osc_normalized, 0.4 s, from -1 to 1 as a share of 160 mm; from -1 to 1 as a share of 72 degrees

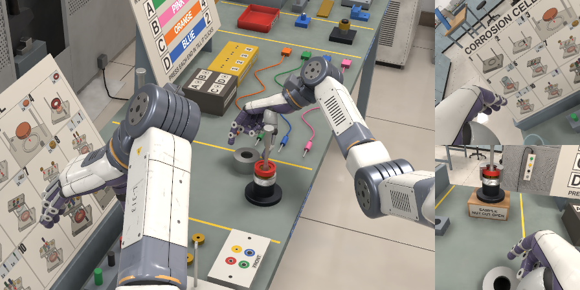R 484 -689 56, 17 45 -87, 93 -36 0, 50, tips 15 3 124, 15 91 126, 6 44 75, -10 40 66, -22 39 60. L 598 -113 301, 0 0 -100, -100 0 0, 96, tips 15 12 123, 21 -106 124, 4 -106 125, -13 -107 122, -28 -104 102. Base. Camera 269 607 977, 18 -80 -57, -97 -24 3

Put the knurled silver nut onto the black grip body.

[0.008, -0.004, -0.139, 0.000, 0.000, 0.000, -0.03, 0.000, 0.000, 0.000, 0.000, 0.000, 0.000, 0.000, 0.000, 0.000, 0.000, 0.000, 0.000, 0.000, 0.000, 0.000, 0.000, 0.000, 0.000, 0.000, 0.000, 0.000, -1.00, 0.000, 0.000, 0.000, 0.000, 0.000, 0.000, 0.000, 0.000, 0.000, 0.000, 0.000, 0.000, 0.000, 0.000, 0.000, 0.000, 0.000, 0.000]
